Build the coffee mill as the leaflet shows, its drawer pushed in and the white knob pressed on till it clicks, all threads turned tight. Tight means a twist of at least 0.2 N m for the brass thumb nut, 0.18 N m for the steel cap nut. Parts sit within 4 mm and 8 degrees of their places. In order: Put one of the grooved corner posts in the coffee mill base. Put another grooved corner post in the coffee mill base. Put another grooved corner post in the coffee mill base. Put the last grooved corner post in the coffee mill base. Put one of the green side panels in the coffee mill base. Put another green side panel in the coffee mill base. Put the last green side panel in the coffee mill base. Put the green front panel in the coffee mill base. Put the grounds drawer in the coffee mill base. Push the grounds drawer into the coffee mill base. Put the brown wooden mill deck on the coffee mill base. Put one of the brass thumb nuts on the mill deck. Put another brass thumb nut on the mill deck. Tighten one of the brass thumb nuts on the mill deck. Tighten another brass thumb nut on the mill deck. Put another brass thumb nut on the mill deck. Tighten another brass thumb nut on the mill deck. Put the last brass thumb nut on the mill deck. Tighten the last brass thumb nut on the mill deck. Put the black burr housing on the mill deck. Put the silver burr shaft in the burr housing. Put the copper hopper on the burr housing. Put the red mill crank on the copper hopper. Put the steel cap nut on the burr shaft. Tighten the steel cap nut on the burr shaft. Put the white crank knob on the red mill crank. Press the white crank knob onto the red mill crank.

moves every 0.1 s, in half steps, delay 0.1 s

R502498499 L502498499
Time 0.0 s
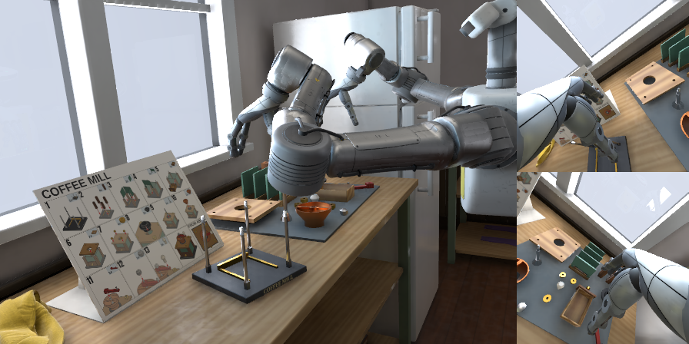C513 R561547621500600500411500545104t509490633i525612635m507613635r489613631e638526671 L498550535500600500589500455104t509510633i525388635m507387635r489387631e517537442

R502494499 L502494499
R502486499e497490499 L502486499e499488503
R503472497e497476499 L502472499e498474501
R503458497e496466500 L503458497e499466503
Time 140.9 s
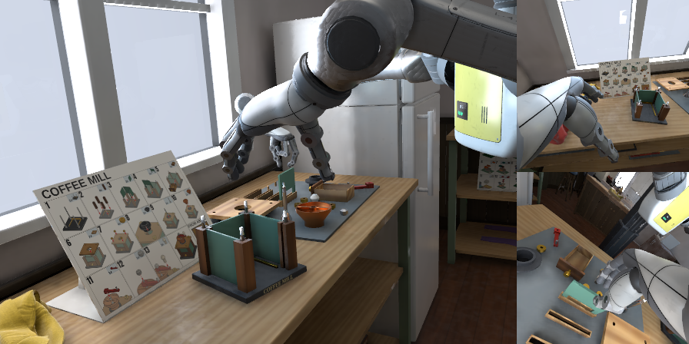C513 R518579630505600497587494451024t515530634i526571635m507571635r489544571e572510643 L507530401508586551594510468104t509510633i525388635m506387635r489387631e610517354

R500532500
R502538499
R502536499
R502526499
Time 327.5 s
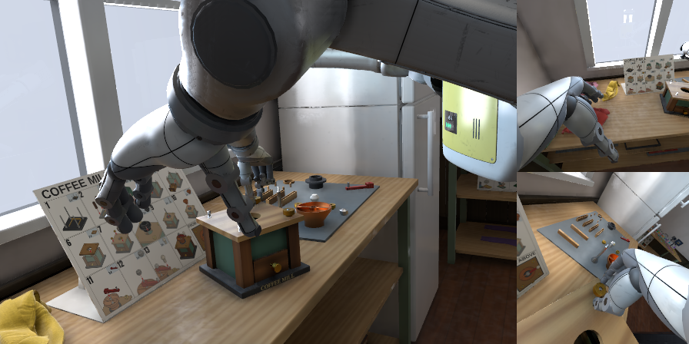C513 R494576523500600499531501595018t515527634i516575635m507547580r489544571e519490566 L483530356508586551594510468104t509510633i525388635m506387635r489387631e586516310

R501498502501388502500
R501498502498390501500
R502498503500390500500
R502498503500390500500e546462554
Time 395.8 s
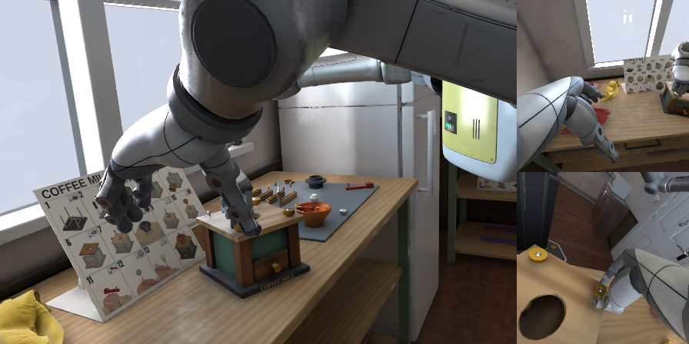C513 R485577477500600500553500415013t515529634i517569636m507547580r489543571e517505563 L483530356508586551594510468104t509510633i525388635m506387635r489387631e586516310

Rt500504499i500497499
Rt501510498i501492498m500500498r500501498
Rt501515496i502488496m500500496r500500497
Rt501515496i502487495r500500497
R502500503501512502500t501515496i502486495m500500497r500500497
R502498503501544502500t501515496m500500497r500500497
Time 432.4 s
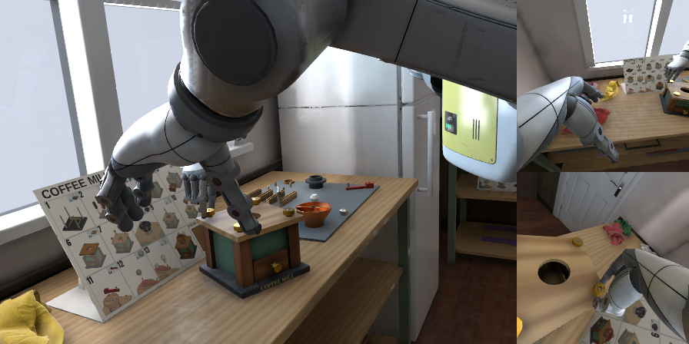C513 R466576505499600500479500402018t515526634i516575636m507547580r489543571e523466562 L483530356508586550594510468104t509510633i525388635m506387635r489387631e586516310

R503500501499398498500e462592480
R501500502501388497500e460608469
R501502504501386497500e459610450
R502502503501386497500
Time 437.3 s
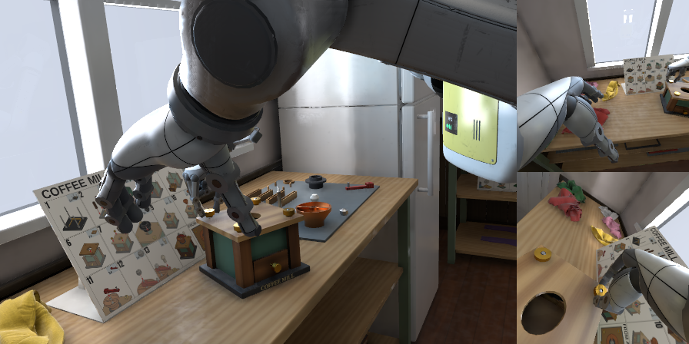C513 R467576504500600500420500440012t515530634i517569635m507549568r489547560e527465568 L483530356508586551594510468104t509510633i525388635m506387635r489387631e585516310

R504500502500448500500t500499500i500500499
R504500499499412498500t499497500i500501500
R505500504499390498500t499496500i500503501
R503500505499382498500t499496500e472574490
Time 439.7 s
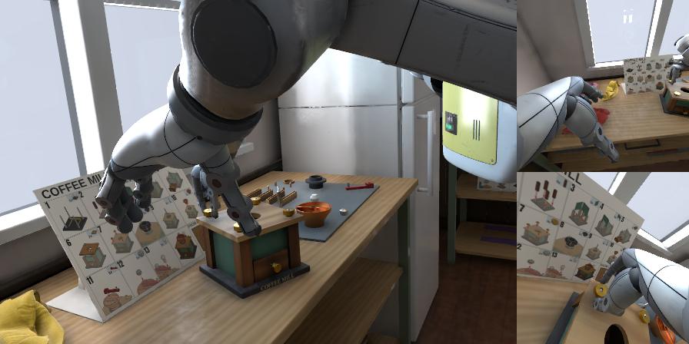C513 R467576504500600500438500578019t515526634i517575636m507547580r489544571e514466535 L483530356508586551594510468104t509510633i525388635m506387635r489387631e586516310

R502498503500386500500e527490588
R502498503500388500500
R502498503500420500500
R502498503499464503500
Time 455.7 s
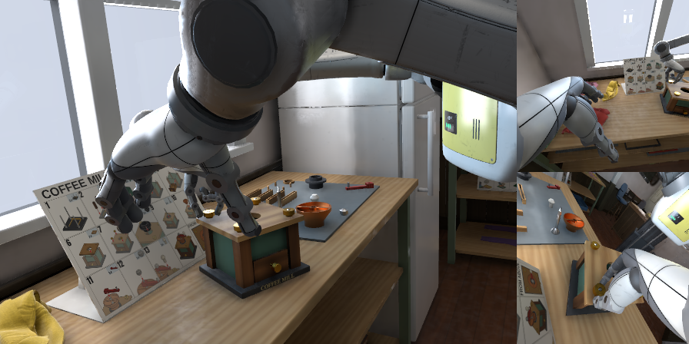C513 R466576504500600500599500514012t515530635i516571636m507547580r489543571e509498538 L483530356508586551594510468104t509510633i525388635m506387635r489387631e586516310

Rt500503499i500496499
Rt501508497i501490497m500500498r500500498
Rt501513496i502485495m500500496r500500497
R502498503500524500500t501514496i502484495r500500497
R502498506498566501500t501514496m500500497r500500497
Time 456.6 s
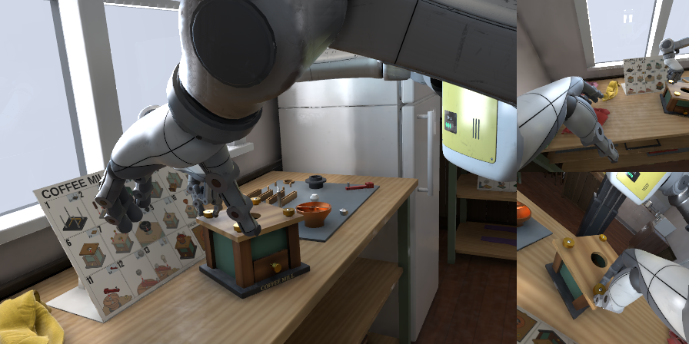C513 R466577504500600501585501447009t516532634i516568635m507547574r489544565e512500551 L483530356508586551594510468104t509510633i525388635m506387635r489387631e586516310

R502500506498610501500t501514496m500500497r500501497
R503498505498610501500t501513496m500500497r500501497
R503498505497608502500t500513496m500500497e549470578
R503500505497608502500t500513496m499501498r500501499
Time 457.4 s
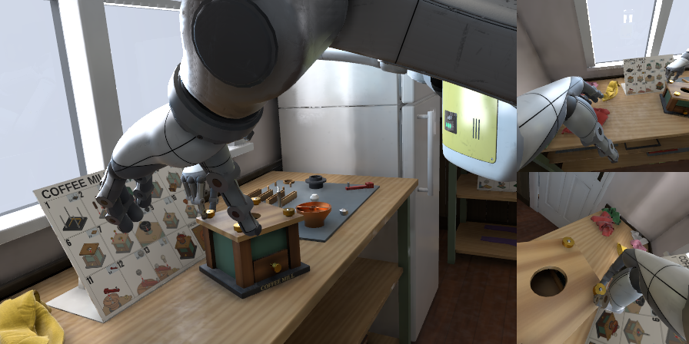C513 R466577504501600501447501415010t516533634i516568636m507549568r489546560e529484579 L483530356508586551594510468104t509510633i525388635m506387635r489387631e586516310

R504498502499556503500t500514496
R504496499499546503500t500514496
R500490493497536502500t500514496e489458452
R498492494499526503500t500514496e501502502
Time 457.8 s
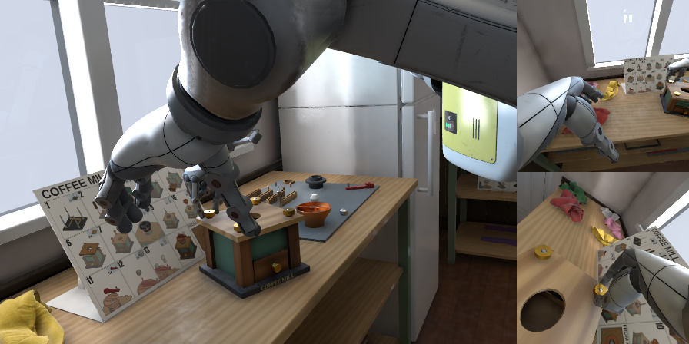C513 R466576504500600499419499442010t515531634i517567635m507548567r489546560e526465566 L483530356508586551594510468104t509510633i525388635m506387635r489387631e585516310

R504500509504520499500t501517496i502490497e504520521
R508502512504516499500t501518495
R504502507503516501500t501517495i502489496
R503502505501516502500t500515496i501486496
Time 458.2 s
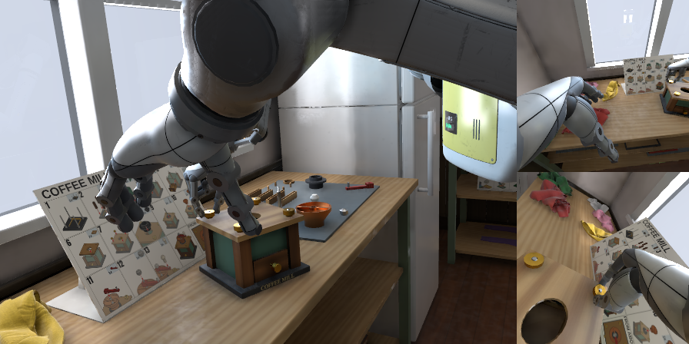C513 R466576504500600500411500454010t515532634i517568635m507548567r489546560e527465568 L483530356508586551594510468104t509510633i525388635m506387635r489387631e585517310

R503500505501516502500t500515496
R503500505500516500500t501515496
R501500504500516500500t500514496i502486496
R501500504502516499500t500514496
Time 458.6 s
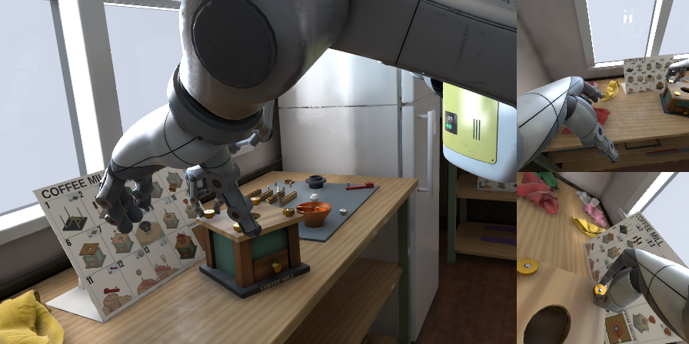C513 R466576504500600500406500465010t516532634i516568635m507548567r489546560e526464566 L483530356508586551594510468104t509510633i525388635m506387635r489387631e585517310

R502500503502516499500t500514496e492502488
R503500505500516500500t500514496
R502500506500514500500t500514496
Rt500514496
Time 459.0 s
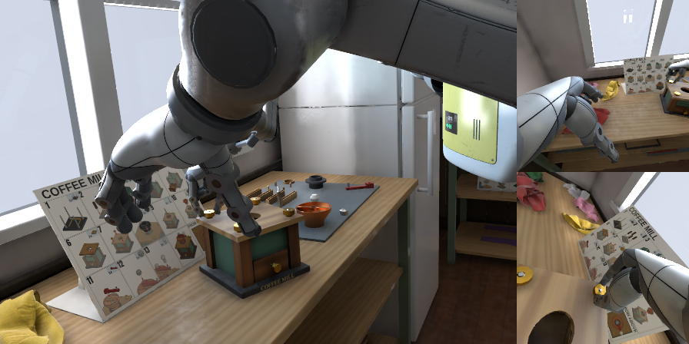C513 R466576504500600500403500476010t516532634i516568635m507548567r489546560e526464565 L483530356508586551594510468104t509510633i525388635m506387635r489387631e585517310

Rt500515496
Rt500514496
Rt500514496
Rt500514496
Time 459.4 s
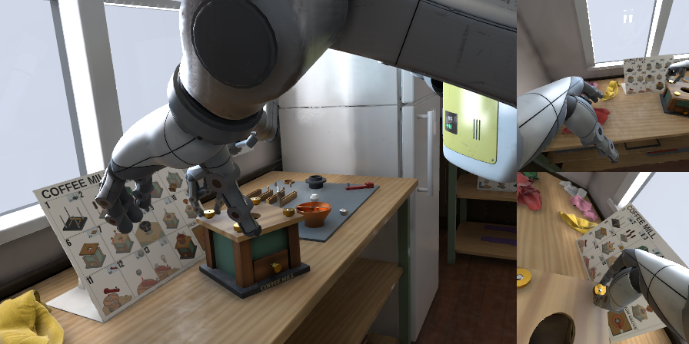C513 R466576504500600500402500478010t515532634i516568635m507548567r489546560e525464564 L483530356508586551594510468104t509510633i525388635m506387635r489387631e585517310

Rt500514496
Rt500514496
Rt500514496
Rt500514496
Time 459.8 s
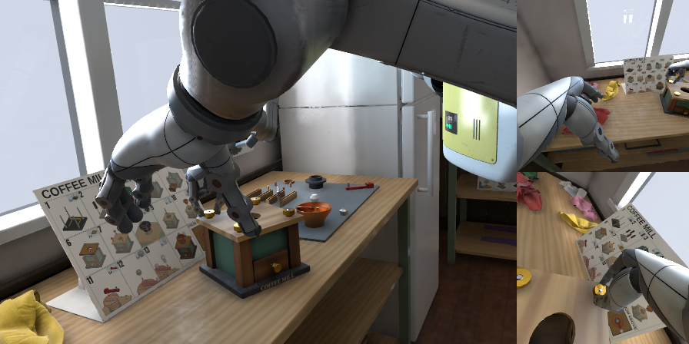C513 R466576504500600500402500478010t515532634i516568635m507548567r489546560e525464564 L483530356508586551594510468104t509510633i525388635m506387635r489387631e585517310

Rt500514496
Rt500514496
Rt500514496
Rt500514496
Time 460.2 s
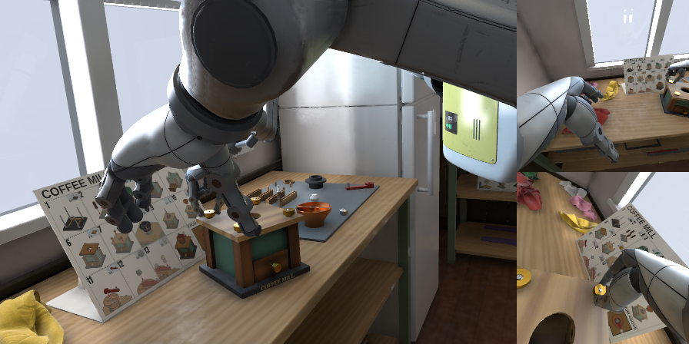C513 R466576504500600500402500478010t515532634i516568635m507548567r489546560e525464564 L483530356508586551594510468104t509510633i525388635m506387635r489387631e585517310

Rt500514496
Rt500514496
Rt500514496
Rt500514496
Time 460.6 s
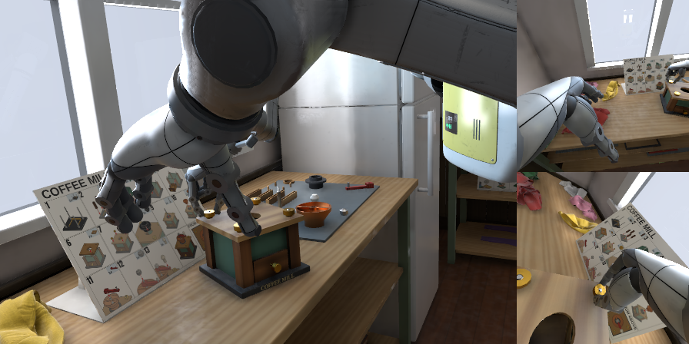C513 R466576504500600500402500478010t515532634i516568635m507548567r489546560e525464564 L483530356508586551594510468104t509510633i525388635m506387635r489387631e585517310

Rt500514496
Rt500514496
Rt499514496
Rt499514496
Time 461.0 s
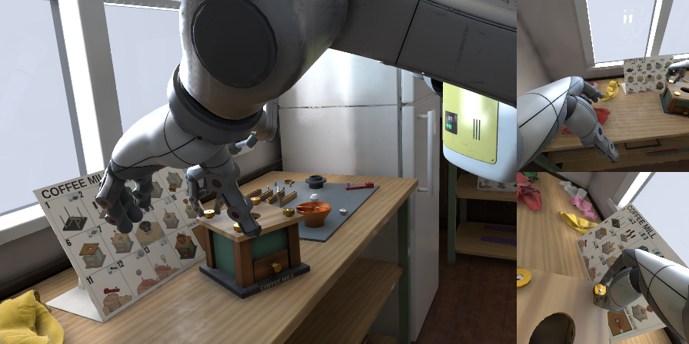C513 R466576504500600500402500478010t515532634i516568635m507548567r489546560e525464564 L483530356508586551594510468104t509510633i525388635m506387635r489387631e585517310

Rt500510497i502491497
R504502502t500502500i500498500e497510502
Rt500499500i500501500e497514507
hold
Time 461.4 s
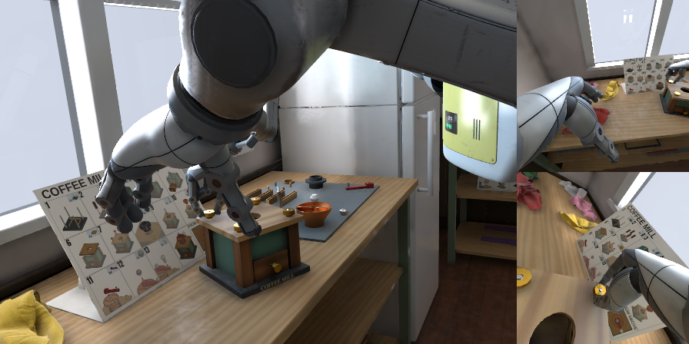C513 R466576504500600500402500478011t515531634i517569636m507548567r489546560e525464565 L483530356508586551594510468104t509510633i525388635m506387635r489387631e585517310

R504500502500484500500t500499500
R502498499500444500500t500499500i500500499
R502498499500408500500t500496500i500503500
R502498503497392499500t499495500i499506500m500499505r500498504
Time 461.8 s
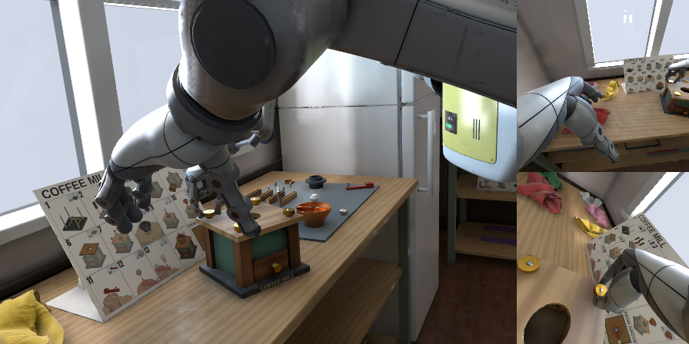C513 R467577504500600501412500453014t515529634i517571635m507548567r489546560e527466569 L483530356508586551594510468104t509510633i525388635m506387635r489387631e585517310

R502498506497402499500m500498508r500497507
R502498506499442498500t500499500i500502500m500498508r500498508
Rm500500506r500499506
Rm500501505r500500504
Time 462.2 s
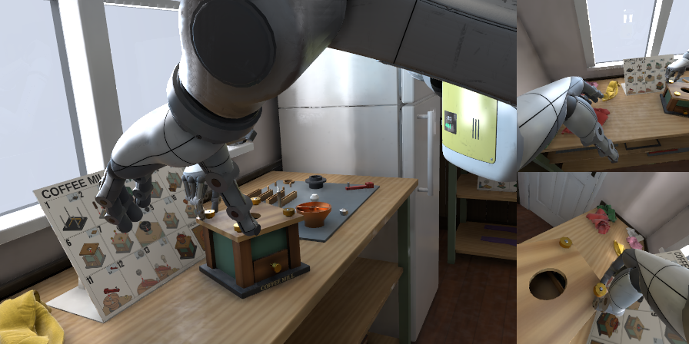C513 R466577504500600501450501413019t514526634i516576636m507546576r489543568e527471572 L483530356508586551594510468104t509510633i525388635m506387635r489387631e585517310

R504498502498500501500m500500502
Rm500500502
Rr500500501
hold
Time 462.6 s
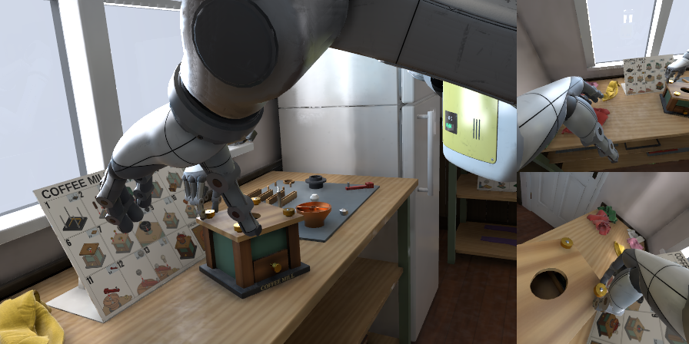C513 R467577504500600500450500413019t515526634i516576636m507546579r489543571e528471573 L483530356508586551594510468104t509510633i525388635m506387635r489387631e585517310

R502498499m500501501
R502498499
R500500500
hold
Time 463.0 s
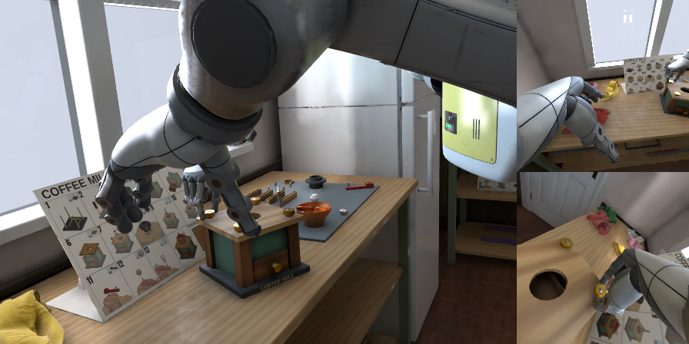C513 R467577504500600500450500413019t515526634i516576636m507547580r489543571e527471573 L483530356508586551594510468104t509510633i525388635m506387635r489387631e585517310

hold
hold
Rt501503500i500497500
Rt501505500i500494500
Rt501505500i500494500
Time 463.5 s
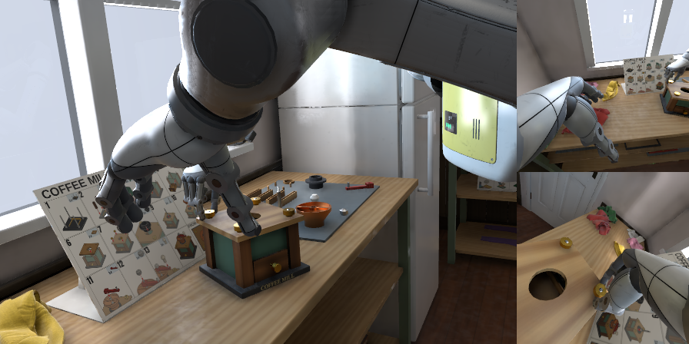C513 R466577504500600500450500413017t515528634i516574636m507547580r489543571e527472573 L483530356508586551594510468104t509510633i525388635m506387635r489387631e585517310

Rt501505500i500494500
Rt500499500i500494500
Rt500501500i500498500
Rt501507498i501493498m500500499r500500499
Rt501513497i502489496m500500496r500500497
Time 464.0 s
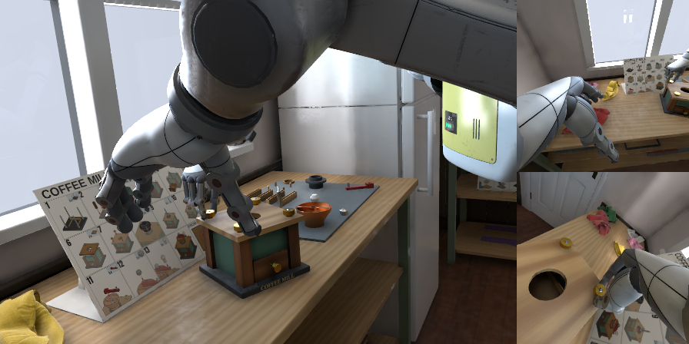C513 R466577504500600500450500413012t515530635i516569636m507547580r489543571e527472573 L483530356508586551594510468104t509510633i525388635m506387635r489387631e585517310

R502498503500508500500t501516495i502486495
R501496502500534500500t501515496m500500497r500500497
R501496502500562500500t501515496i502486496m500500497r500500497
R500496500500586500500t501515496m500500497r500500497
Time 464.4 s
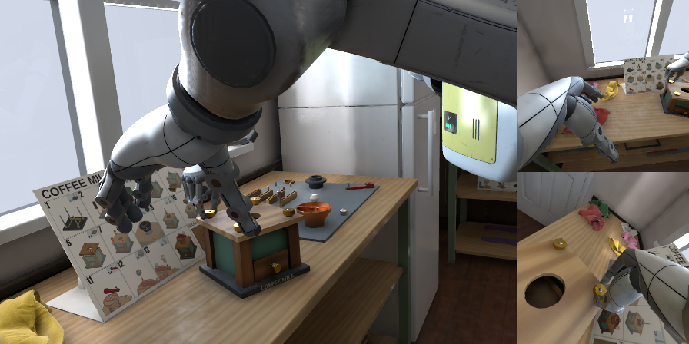C513 R466577504500600500436500423010t515531634i517567635m507547576r489543568e528471573 L483530356508586551594510468104t509510633i525388635m506387635r489387631e585517310

R501496502501586502500t501515496m500500497r500500497e492494484
R504498502501552502500t501515496m500500497r500501497
R503498501501518502500t502516496m500500497r500501497
Rt502516496m500500497r500501497
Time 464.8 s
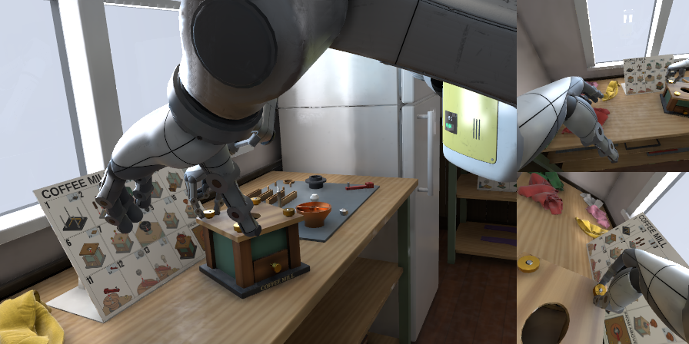C513 R466577504500600500408500461010t515531634i517567636m507548572r489544564e527469571 L483530356508586551594510468104t509510633i525388635m506387635r489387631e585517310

Rt502515496m500500497r500501498
R503498501500502500500t502523492i503480492m500501498r500502499
R503498501500506500500t504537484i506467484r500501500
R503498501500514500500t506546477i508458476e496508498
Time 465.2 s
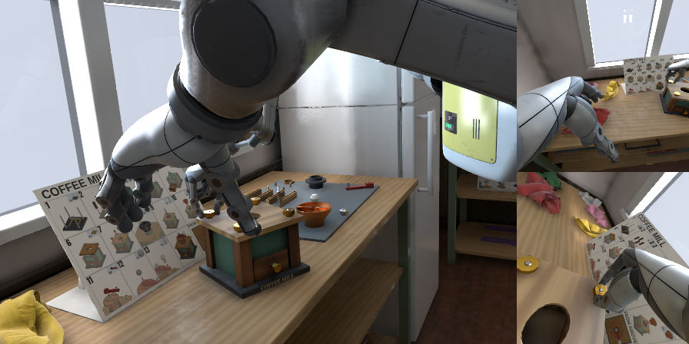C513 R466577504500600500407500462010t515532634i517567635m507548569r489546561e527469571 L483530356508586551594510468104t509510633i525388635m506387635r489387631e585517310

R503496501500524500500t506546477e496514501
R503496501500534500500t507546476m500500499r500501499e493526504
R502498499500546500500t506545476i508457475e488538503
R503498501500554500500t506545476
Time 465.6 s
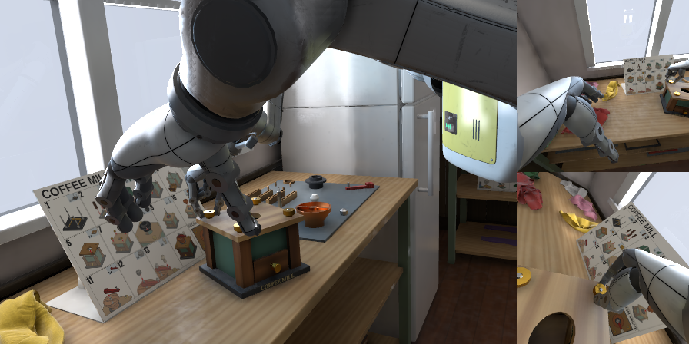C513 R466577504500600500402500482009t516533634i517567635m507549568r489546561e527472572 L483530356508586551594510468104t509510633i525388635m506387635r489387631e585517310

R502496499501556502500t506545477
R502498499501558502500t506544477i508457475
R502496499500558500500t506545477
R502496499500552500500t506545477
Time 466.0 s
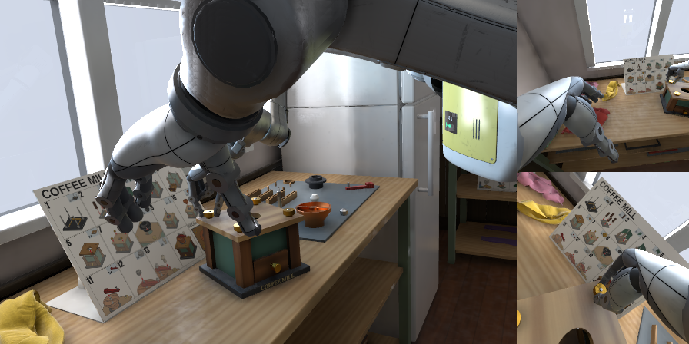C513 R466577504500600500403500523008t516533634i518567635m507549568r489547560e523476568 L483530356508586551594510468104t509510633i525388635m506387635r489387631e585517310

R502498499501530502500t506545477
Rt506545477
R502496499t506545477
R502496499500502500500t506545477
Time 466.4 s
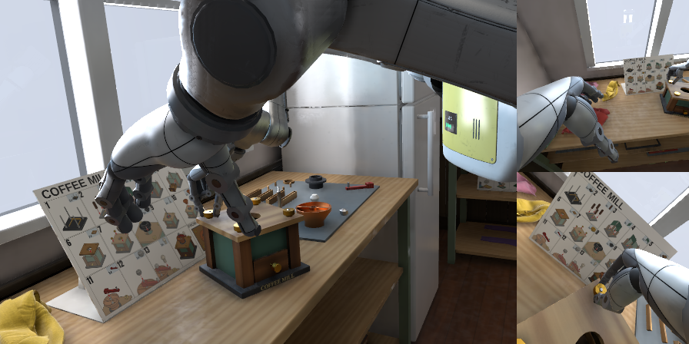C513 R466577504500600500408500540008t516533634i518567635m507549568r489547560e520477563 L483530356508586551594510468104t509510633i525388635m506387635r489387631e585517310

Rt506545477
R502496499500504500500t506545477
R500496500500508500500t506545477
R501496502500518500500t506544477e491498479
R501496502500536500500t506545477
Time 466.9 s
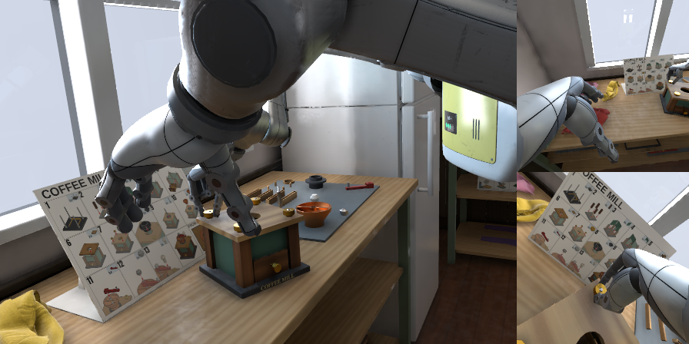C513 R466577504500600500409500542008t516533634i518567635m507549568r489547560e520477562 L483530356508586551594510468104t509510633i525388635m506387635r489387631e585517310

R502498499500546500500t507545477
R502496499500530500500t507545477
R503496501500512500500t507545477
Rt507544477
